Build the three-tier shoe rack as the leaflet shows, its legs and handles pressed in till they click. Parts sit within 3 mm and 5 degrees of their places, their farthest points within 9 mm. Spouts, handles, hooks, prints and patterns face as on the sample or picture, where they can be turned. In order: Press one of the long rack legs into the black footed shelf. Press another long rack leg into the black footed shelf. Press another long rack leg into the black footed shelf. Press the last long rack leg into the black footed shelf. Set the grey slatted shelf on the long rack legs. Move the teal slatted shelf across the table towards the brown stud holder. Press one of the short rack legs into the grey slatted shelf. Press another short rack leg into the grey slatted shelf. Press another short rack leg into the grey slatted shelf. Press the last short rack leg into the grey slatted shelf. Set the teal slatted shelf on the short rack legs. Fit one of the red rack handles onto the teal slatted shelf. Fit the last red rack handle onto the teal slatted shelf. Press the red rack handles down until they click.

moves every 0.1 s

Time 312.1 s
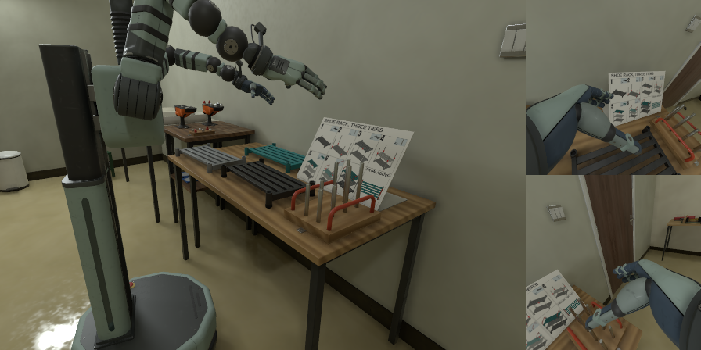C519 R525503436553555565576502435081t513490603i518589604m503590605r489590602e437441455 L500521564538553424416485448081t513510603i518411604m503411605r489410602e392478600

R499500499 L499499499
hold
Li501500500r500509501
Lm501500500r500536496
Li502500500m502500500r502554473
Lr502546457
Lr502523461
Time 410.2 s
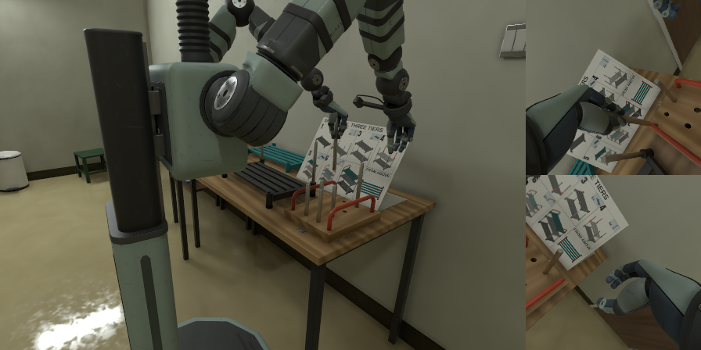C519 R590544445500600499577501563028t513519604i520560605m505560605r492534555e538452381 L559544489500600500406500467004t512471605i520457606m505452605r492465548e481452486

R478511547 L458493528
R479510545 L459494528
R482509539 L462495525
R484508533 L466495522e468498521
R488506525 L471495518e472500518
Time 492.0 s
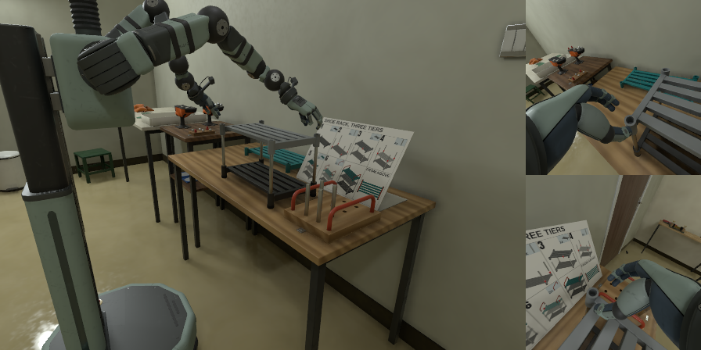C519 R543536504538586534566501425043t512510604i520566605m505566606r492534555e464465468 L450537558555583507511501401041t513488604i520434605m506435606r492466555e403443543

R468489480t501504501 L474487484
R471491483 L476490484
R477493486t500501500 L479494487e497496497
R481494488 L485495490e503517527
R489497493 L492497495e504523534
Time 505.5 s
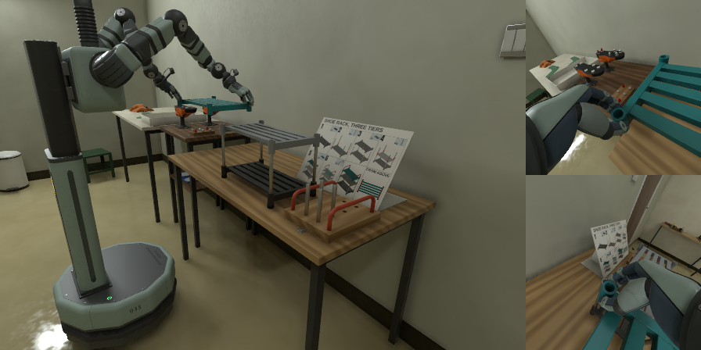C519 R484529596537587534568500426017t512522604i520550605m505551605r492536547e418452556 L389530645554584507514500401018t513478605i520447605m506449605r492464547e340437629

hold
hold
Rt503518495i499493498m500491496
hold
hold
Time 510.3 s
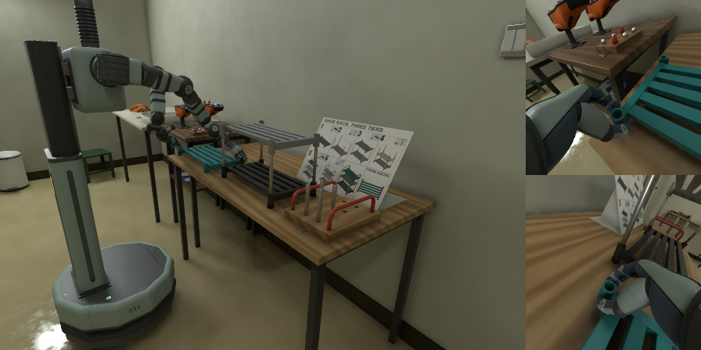C519 R476599605537587533567500426033t513515604i520560605m506560605r492535549e414509573 L382599655554584507513500401034t512485605i520438605m506439605r492465548e365499640

R498474497t500501500i500499500m499500500r500499505 L497481499t500496500i500502500m500501500r500501505
R498463496499497500500t500506500r500499505 L497472498i500506500r500501504
R497459494497494501500t500507500 L499467497500501500500r500501504
R497460493496489502500m500498500 L506464495501505502500
R497465492494485503500 L512465493502510505500
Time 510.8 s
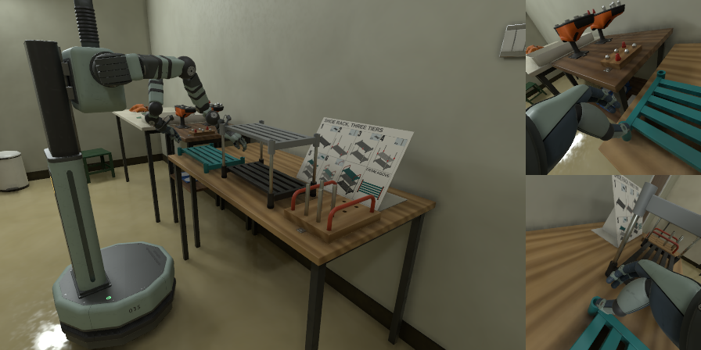C519 R475581603533588533574498432030t513518604i520560605m505560605r492534555e418488572 L382585654553584506510501401029t512481605i520440605m506440605r492466555e364485640

R498468491493482503500 L517467491503513506500
R498469491493482503500 L520468491503513506500
R498469491493482502500 L521468491503513506500
R498469492493482502500 L520468491503513506500
R497469492492483503500 L520468490503514506500e483467498
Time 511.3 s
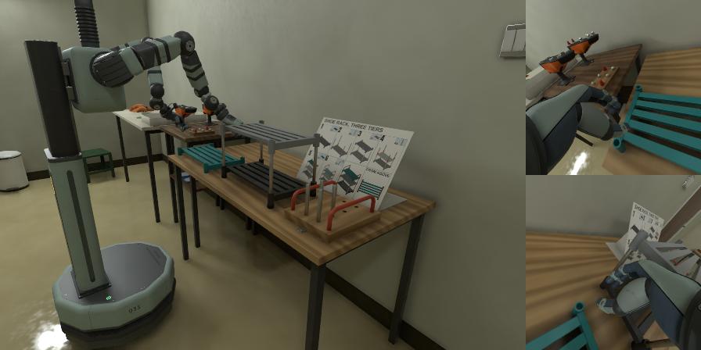C519 R473565599518594529592494460029t513518604i520560605m505560605r492534555e420467564 L392568650544590499486506401028t512481605i520441605m506440605r492466555e359464638

R497469492492483503500 L520468490503514506500e481469499
R498468492493482503500 L520468491504513506500e482473498
R498469491493482503500 L521468491504513506500e482476497
R498469491493483503500 L521468491503513506500e482477496
R497469492493483503500 L520468491503514506500
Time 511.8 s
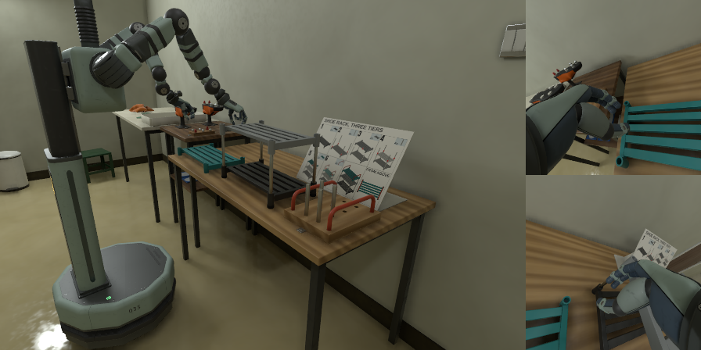C519 R472549594505598520600496492029t513518604i520560605m505560605r492534555e418450552 L403551645532594495462509408028t512481605i520441605m506440605r492466555e349449635

R497469493493482503500 L520469491503514506500
R497469493493482502500 L520469491503513506500
R497470492493483502500 L519471492503512506500
R498470492493483503500 L517473492503512505500
R498473493493485503500 L515476493503510505500
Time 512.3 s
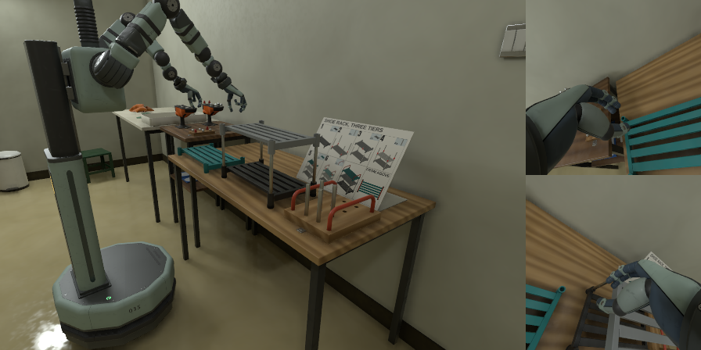C519 R470533590496600507597502525029t513518604i520560605m505560605r492534555e413438539 L414536641521598494440508420028t512481605i520441605m506440605r492466555e343441631

R498477494494487502500 L513479494502508504500
R497481496496489501500 L511483495502507503500
R497485497497491501500 L508486496501506502500
R498491498498495501500 L504491498501504501500
R499496499
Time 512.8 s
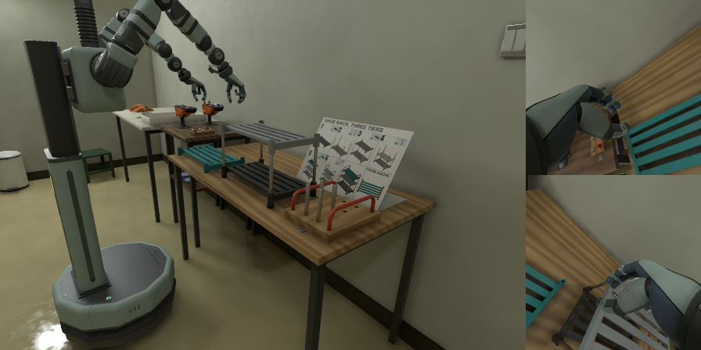C519 R470524587493600498591507542029t513518604i520560605m505560605r492534555e410434534 L419528638515599495431507428028t512481605i520441605m506440605r492466555e341438629

L499500500500500500500
hold
hold
B500497500
B499492499
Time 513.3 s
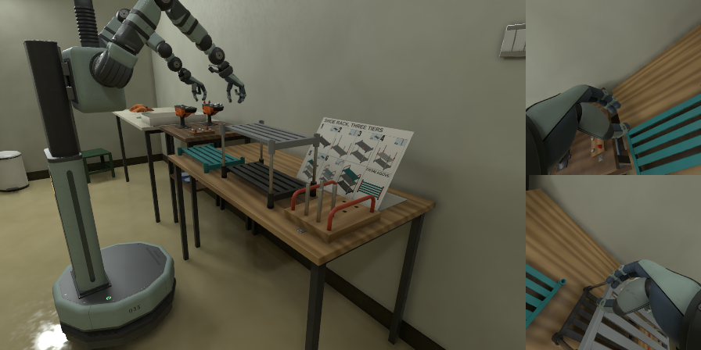C519 R470524587493600498591507541029t513518604i520560605m505560605r492534555e411434534 L419528638514599495431507428028t512481605i520441605m506440605r492466555e341438628

B499487498
B498481497
B498475497
B498470496
B497466495
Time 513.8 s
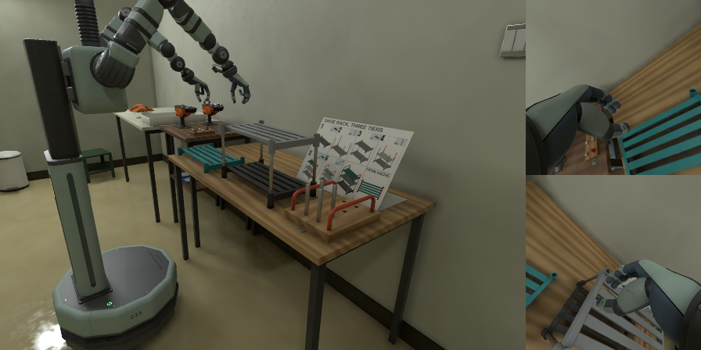C519 R476524577493600498591507540029t513518604i520560605m505560605r492534555e417434524 L426528628515599495430507429028t512481605i520441605m506440605r492466555e348438619

B496461495
B496456495
B496453494
B496448493
B495445492
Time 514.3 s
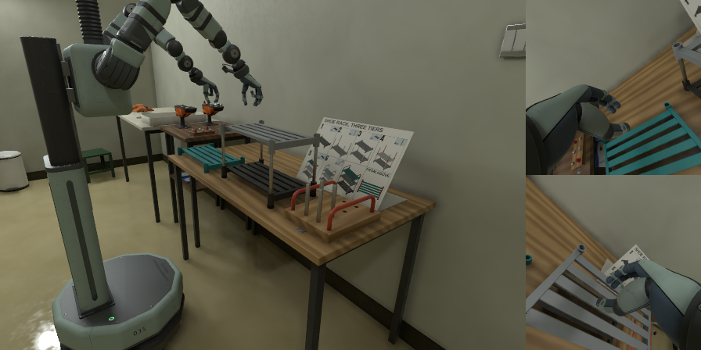C519 R490524553493600499592507538029t513518604i520560605m505560605r492534555e429434502 L442528606514599495428507431028t512481605i520441605m506440605r492466555e363438599

B495441492
B495439492
B494436492
B494434491
B494434491
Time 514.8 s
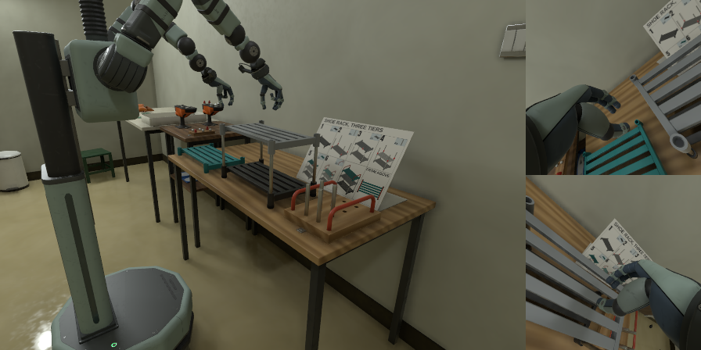C519 R509524520493600499593507536029t513518604i520560605m505560605r492534555e447434470 L462528574514599494426507433028t512481605i520441605m506440605r492466555e383438569

B494432491
B494432491
B494430490
B494431491
B494431491
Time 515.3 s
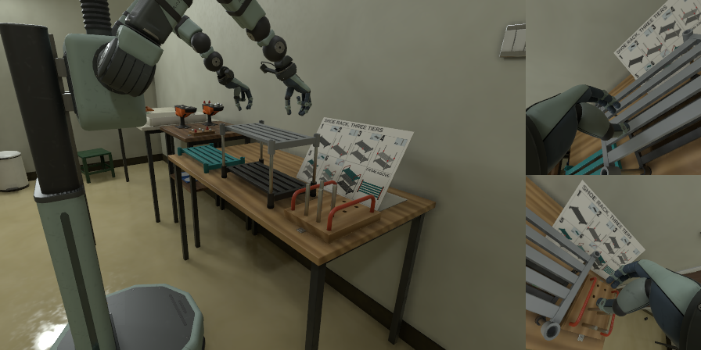C519 R529524483493600499594507532029t513518604i520560605m505560605r492534555e464434436 L484528539514599494424507435028t512481605i520441605m506440605r492466555e405438536

B494432491
B494435491
B494437491
B494440492
B495442493
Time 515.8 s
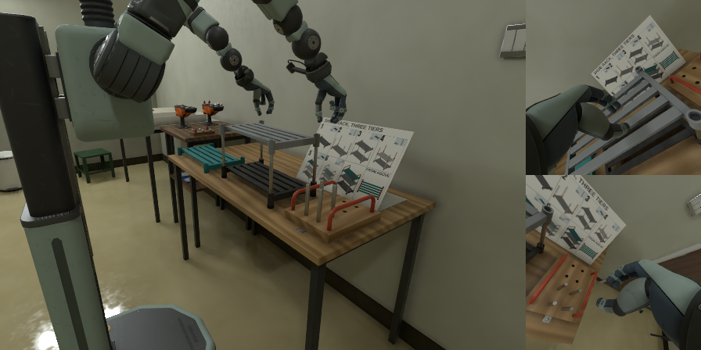C519 R546524447493600499595507529029t513518604i520560605m505560605r492534555e480434402 L503528504514599493422507438028t512481605i520441605m506440605r492466555e424438505

B495445493
B496449493
B496453493
B496457494
B496462495
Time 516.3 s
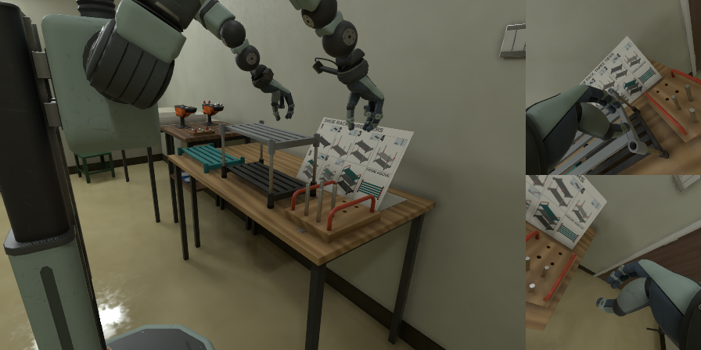C519 R558524419493600500596507527029t513518604i520560605m505560605r492534555e491434376 L517528477513599493420507440028t512481605i520441605m506440605r492466555e438438480

B497466496
B498471496
B498476497
B499482498
B499488499
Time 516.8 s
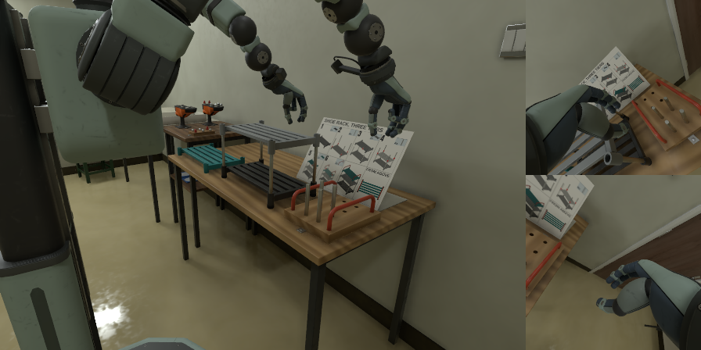C519 R565524404493600500596507526029t513518604i520560605m505560605r492534555e497434361 L524528463513599493420507441028t512481605i520441605m506440605r492466555e445438466

B499494499
hold
hold
hold
hold
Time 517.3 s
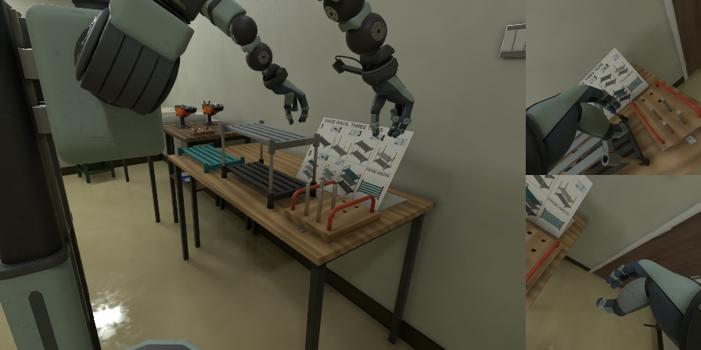C519 R565524403493600499596507526029t513518604i520560605m505560605r492534555e498434360 L524528462514599493420507441028t512481605i520441605m506440605r492466555e445438465

hold
hold
hold
hold
R497509499500496499500 L502509498501502501500
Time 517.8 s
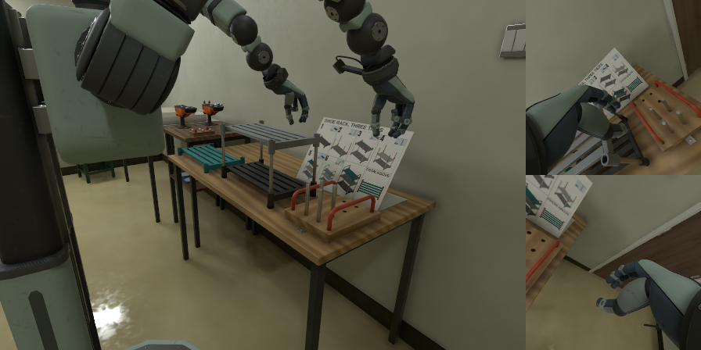C519 R565524403493600500596507526029t513518604i520560605m505560605r492534555e498434360 L524528461513599493419507441028t512481605i520441605m506440605r492466555e446438465

R497520497500492499500 L506520495502505502500
R497530494501489498500 L511531493502508503500
R496536494501487498500 L514538492503510504500
R495539493501485498500 L515541491503510504500
R494539494501485497500 L513541491503510504500
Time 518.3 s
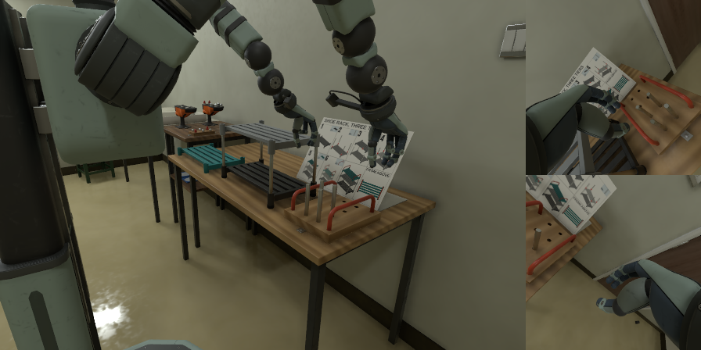C519 R564542400497600499588503548029t513518604i520560605m505560605r492534555e506440357 L531547458505600496411503455028t512481605i520441605m506440605r492466555e457448463

R494536494501487497500 L511537491503509503500
R495530495501488498500 L510531493502508503500
R496524496500490499500 L508525494502507503500
R496519497500492499500 L506520496502505502500
R497511499 L503511498
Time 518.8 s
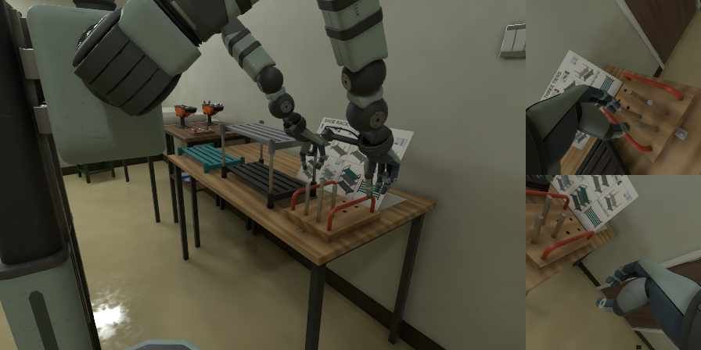C519 R562556397500600500578501563029t513518604i520560605m505560605r492534555e515449355 L536561454500600500406500466028t512481605i520441605m506440605r492466555e467460460

L500504500500501500500
hold
R498498500
hold
hold
hold
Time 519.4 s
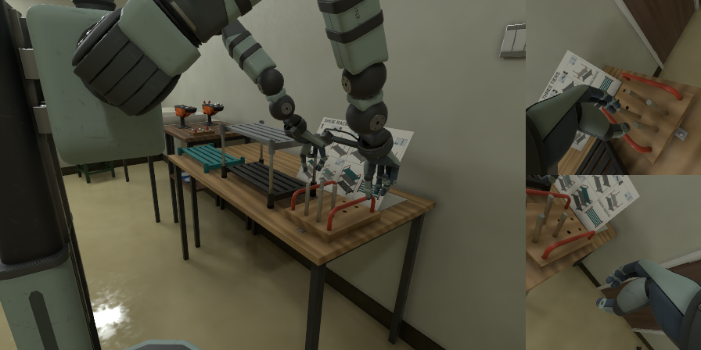C519 R562557397500600500578500563029t513518604i520560605m505560605r492534555e515450354 L536562455500600500406500467028t512481605i520441605m506440605r492466555e467461460

hold
hold
R498499501 L498499502
hold
L498499501
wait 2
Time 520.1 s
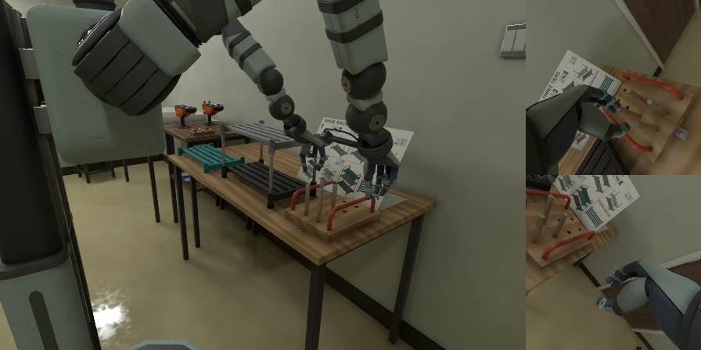C519 R562557398500600500578500563029t513518604i520560605m505560605r492534555e515450355 L536562455500600500406500467028t512481605i520441605m506440605r492466555e467461460

L497512501
L495526501
R499500501 L495537501
L497541500t500498500i500501500m500502500
L498540500500500499500t500495500i500505500m500505500
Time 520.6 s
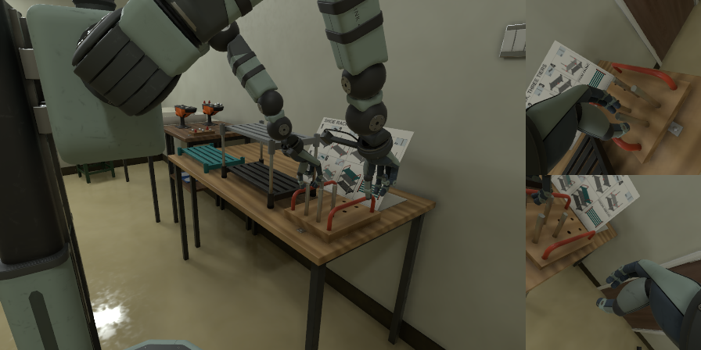C519 R562557398500600500578500563029t513518604i520560605m505560605r492534555e515450355 L535578455500600500406500467027t512480605i520441605m506441605r492466555e471471461

L498535500t500495500
L498527500t500495500i500505500m500505500
L499520500t500495500i500505500m500505500
L499511500t500495500i500505500m500505500
Lt500495500i500505500m500505500
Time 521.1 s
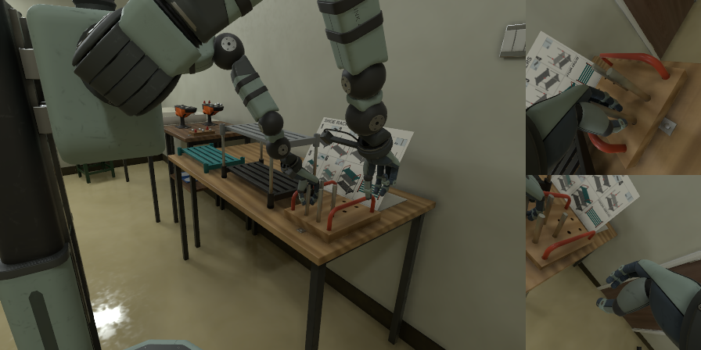C519 R562557398500600500578500563029t513518604i520560605m505560605r492534555e515450355 L535590455500600500406500467011t513473605i520449605m506449605r492466555e474482460

Lt500495500i500505500m500505500
Lt500495500i500505500m500505500
Lt500500499i500501500m500505500
Lt500496499i499502499m500501499
Lt501491497i499504498m499502498r500500499
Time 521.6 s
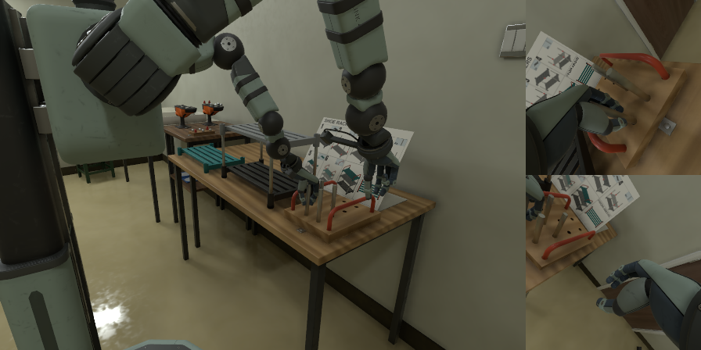C519 R562557398500600500578500563029t513518604i520560605m505560605r492534555e515450355 L534590455500600500406500467007t512472605i520451606m506453606r492466555e474482460

Lt501488497i499505498m499502498r500500497
hold
Lt501491497m500504498
Li499506498r500500498
Lr500500498
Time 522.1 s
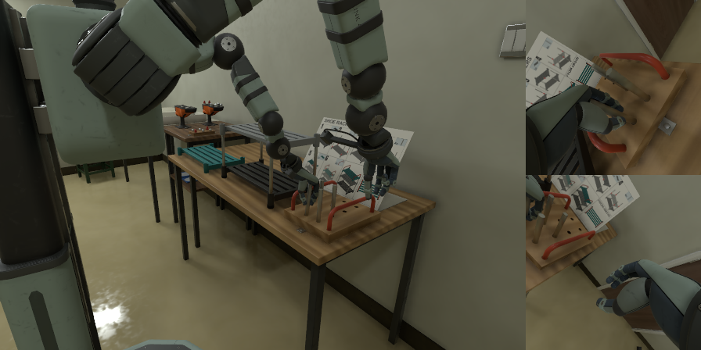C519 R562557398500600500578500563029t513518604i520560605m505560605r492534555e515450355 L534590455500600500406500467005t512469604i521451606m505453605r492466552e474482460

L499497501t501491497m500503499r500500498
L499487501r500500498
L498474501i498507498r500500498
L498461501r500500498
R497499502 L498452501
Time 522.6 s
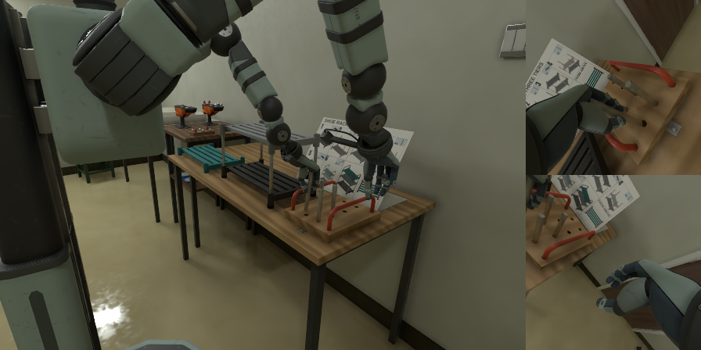C519 R562557398500600500578500563029t513518604i520560605m505560605r492534555e515450355 L534577455500600500406500467005t512469604i520451606m505453605r492466549e472474461

R493500511 L498447501r500499498e484462505
R489502523 L497445503
R484503536 L493447509
R480504544 L490447514
R477505548500500499500 L487449517
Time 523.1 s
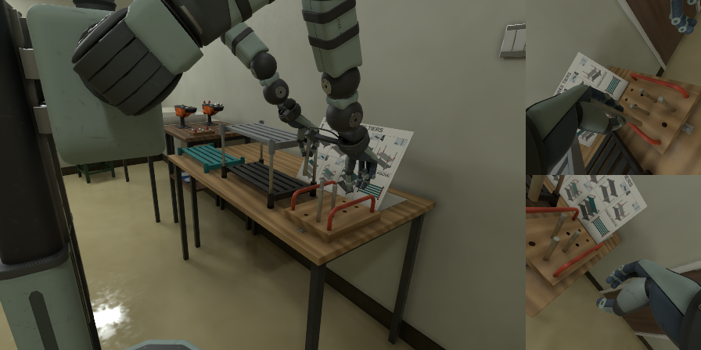C519 R555559414500600500578500563029t513518604i520560605m505560605r492534555e514451366 L532549459501600500406501467005t512469604i520451606m505453605r492465547e461453464

R477506550 L485450519
R478505548 L484451520
R479505545 L484452522
R481504539 L481456525
R484504533 L478461530
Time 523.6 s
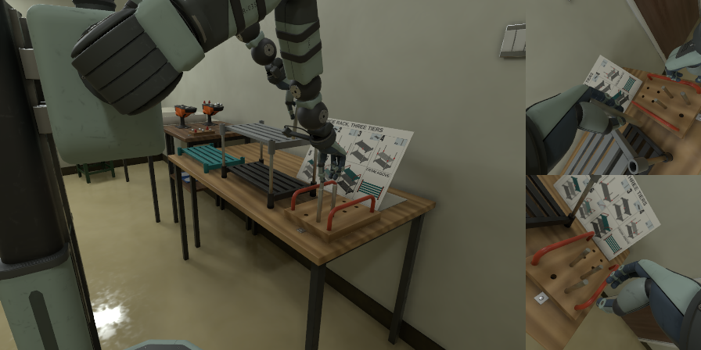C519 R545562438500600499578500563029t513518604i520560605m505560605r492534555e507456385 L523524472501600500406501467005t512469604i520451606m505453605r492465547e442437469

R488502526 L474472536
R490502520 L472481540
R495501510 L472490539
R498500502 L474496535
L478499529
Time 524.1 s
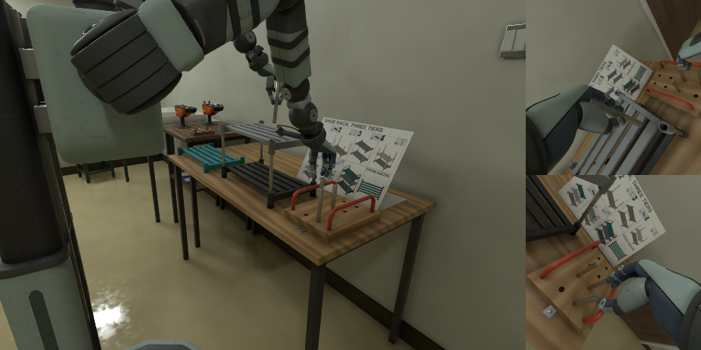C519 R541563445500600500578500563029t513518604i520560605m505560605r492534555e505459391 L509518492500600499406500467005t512469604i520451606m505453605r492465547e424434479

R500499498 L483499523
L490499513
Lt502491497r499499500
hold
hold
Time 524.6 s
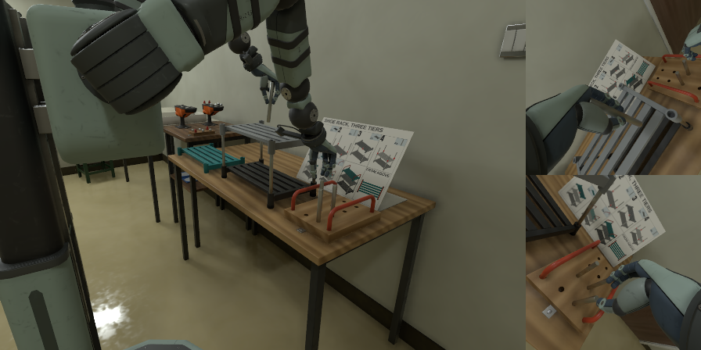C519 R542563445500600500578500563029t513518604i520560605m505560605r492534555e505459391 L505518497500600499406500467005t512469604i520451606m505453605r491464547e419435482

hold
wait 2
Lt502491497i498508497
hold
R500500497 L500499497t502490497
hold
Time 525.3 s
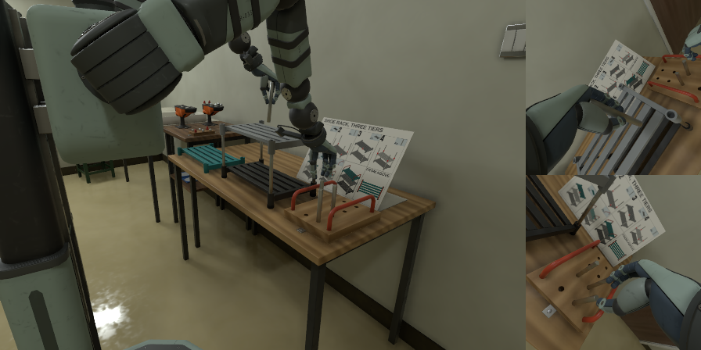C519 R542563445500600500578500563029t513518604i520560605m505560605r492534555e505459391 L505518497500600500406500467005t512469604i520452606m505454605r491464547e419435482

R500499498 L500499498i498508497
R500499499
Lt503489497
R500501499
R502510497 Li499509497
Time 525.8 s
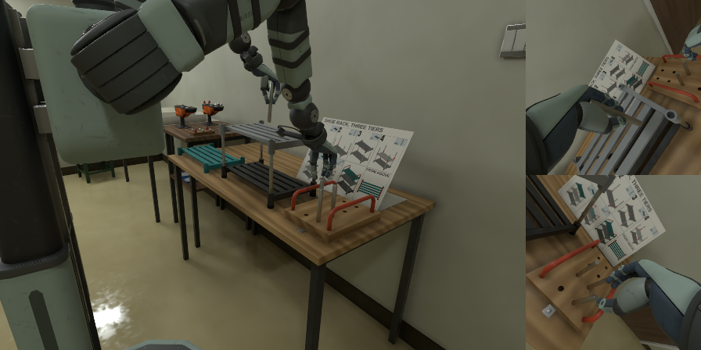C519 R542563445500600500578500563029t513518604i520560605m505560605r492534555e505459390 L506518497500600500406500467005t513469605i520451606m505454605r491464547e419435482

R504521496501499501500 Lt502488496
R504532497 L500499498
R503539498i500498500m500499500
R500538499t500504500i500495500m500496500
R499533499i500495500m500495500
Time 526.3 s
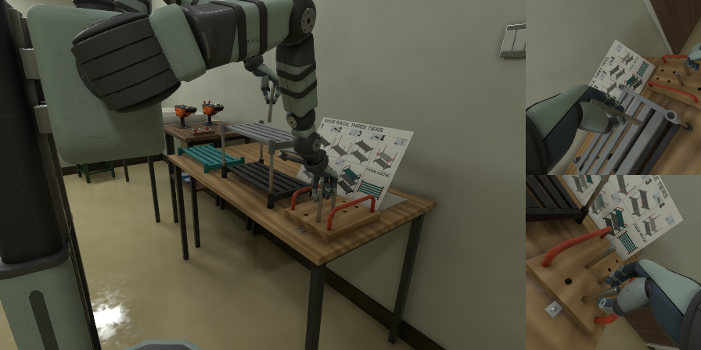C519 R544582444499600500577500564025t513520604i520557605m505558605r492534555e510472394 L506518497500600500406500467004t512469605i521452606m505454605r491464547e419435482

R499525499t500504500i500495500
R499519499t499504500i500494500m500495500
R499511498t499504500i500495500m500495500
Rt500504500i500494500
Rt500504500i500494500m500495500 Li497510496
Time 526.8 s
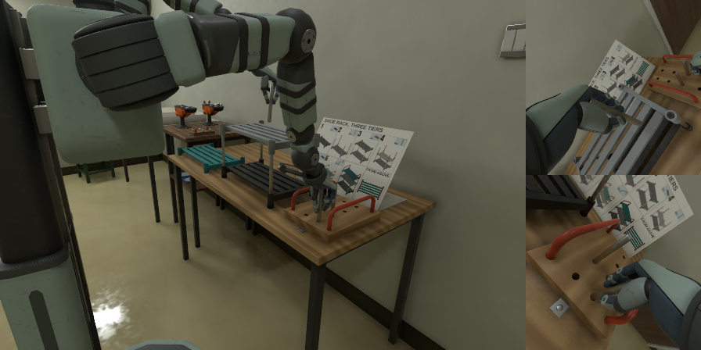C519 R544589444500600500577500564012t513526604i520549606m505551605r492534555e511480395 L506518497500600500406500467004t512469605i521452606m505454605r491464547e419435482

Rt500504500i500494500m500495500
R500499499t500505500i500494500m500495500
Rt500500499i500498499m500495500
Rt500503499i500497499m500499499
Rt501508498i499495498m500498498r500500499
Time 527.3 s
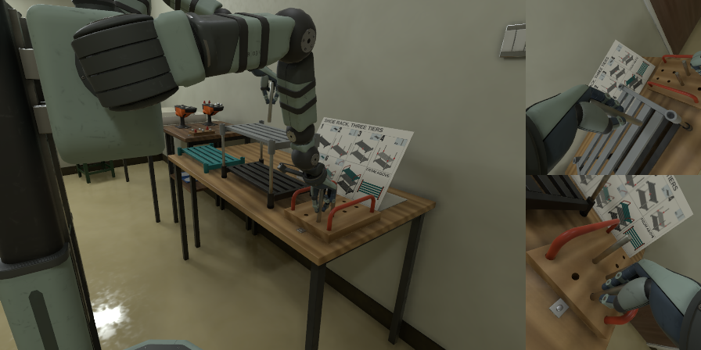C519 R544589444500600500577500564006t512526605i520543606m505546605r492534555e511480395 L506518497500600500406500467004t512469605i520452606m505454605r491464547e419435482

Rt502514496i499496498m500497498r500500497
Rt502513496i499498498
Rt502510497i500500499m500498499
Ri500500499m500497498r500500498
R500498499i500500499r500500498 L500499499
R500488499i500500499r500500498 L503499501
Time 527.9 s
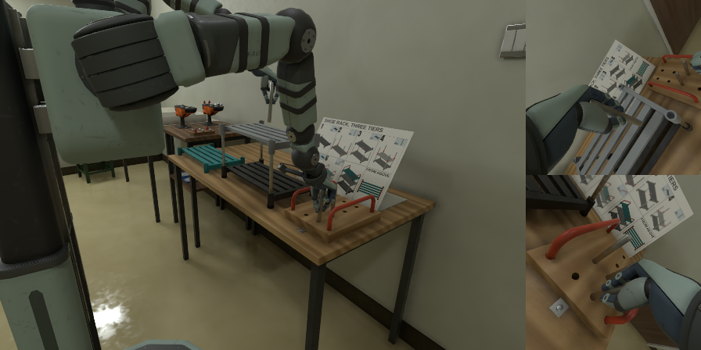C519 R544589444500600500577500564004t512528604i520542605m505547605r492534551e511480395 L506518497500600500406500467004t512469605i520452606m505454605r491464547e419435482

R499474499 L507499502
R500460499r500500498 L510499503
R500451499 L512499504
R501445498 L515499506
R504443495t503509498r500501499 L517499507
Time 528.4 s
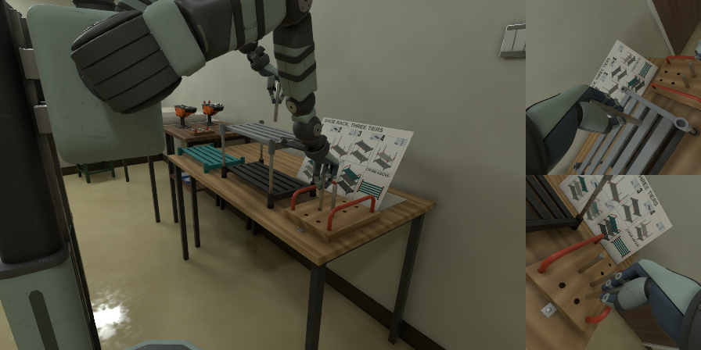C519 R544567444500600500577500564004t512528604i520542605m505547605r492534549e507462390 L512518499500600499406500467004t512469605i520452606m505454605r491464547e425437482

R510446489 L518499507
R517449483500500500500e497469472 L519499507
R522452478e499474469 L518499507e517511503
R524455475t502509497r499501499e499478469 L517499506
R525455475e498481470 L515499506
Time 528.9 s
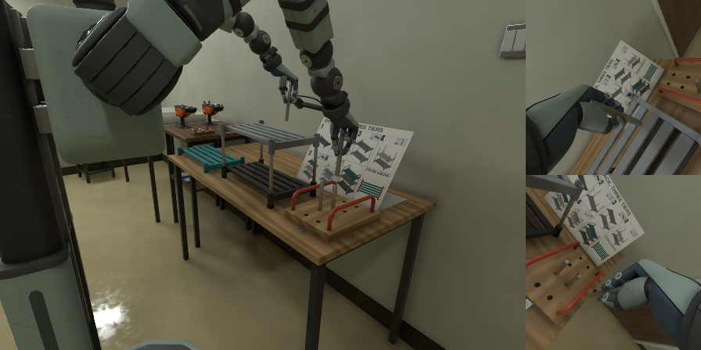C519 R553541435500600500577500563004t513528605i520542605m505547605r492535548e504445375 L522518504500600499406500467004t512469605i520452606m505454605r491464547e433441483

R524456476 L513499505
R522460478 L511499504
R519465481 L511499504
R515471485 L510499504
R512477488 L508499504
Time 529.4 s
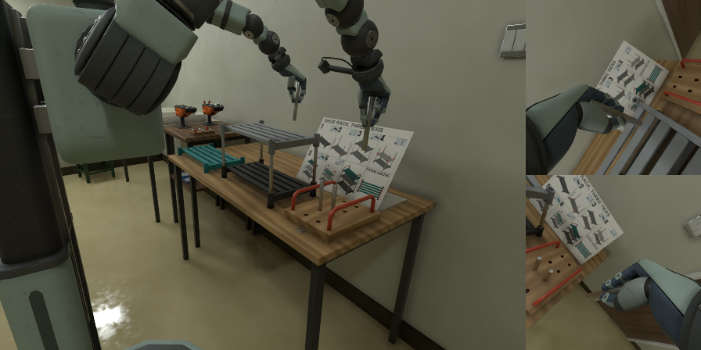C519 R564521424500600501577500564004t513528604i520542605m505547605r491536547e502438363 L529518507500600500406500467004t512469605i520452606m505454605r491464547e439445482

R507487493 L504499502
R502495496
hold
hold
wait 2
R499500500 L499499500
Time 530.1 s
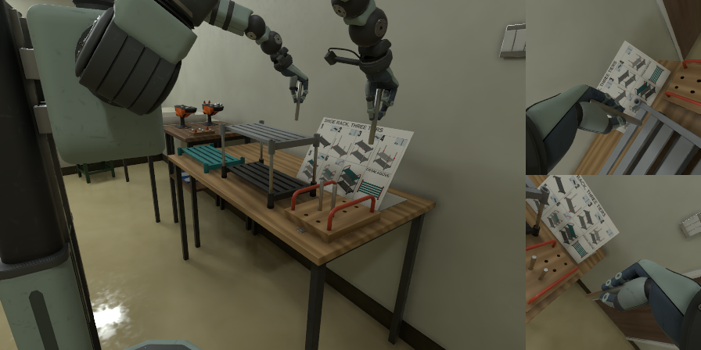C519 R566518423500600500577500564004t513528604i520542606m505547605r491536547e502437361 L530518508500600500406500467004t512469605i520452606m505454605r491464547e440445482

hold
hold
R498499500
hold
hold
B501502501
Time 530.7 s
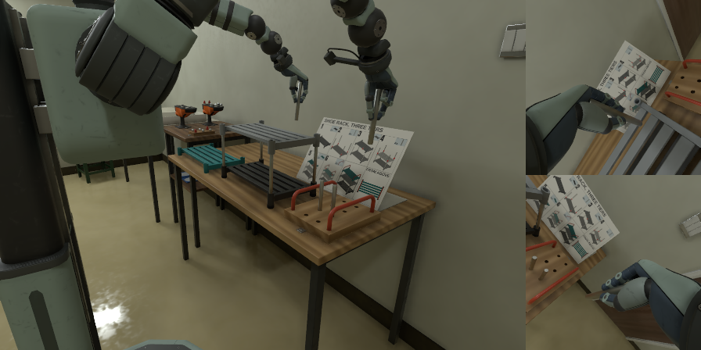C519 R566518423500600500577500564004t513528604i520542606m505547605r491536547e502437361 L530518508500600500406500467004t512469605i520452606m505454605r491464547e440445482

B505510504
B510521509
L498501504 B516533515
B521543519
B525551522
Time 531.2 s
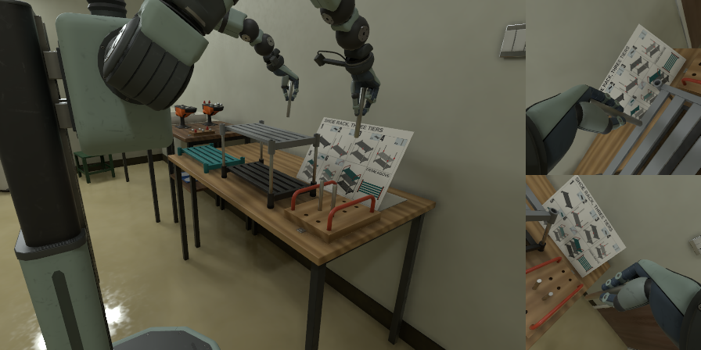C519 R563518447500600501574500567004t513528604i520542606m505547605r491536547e502437380 L523518530500600500407500462004t512469605i520452606m505454605r491464547e436446498

B527556524
B527558526
B527557525
B525553524
B522548521
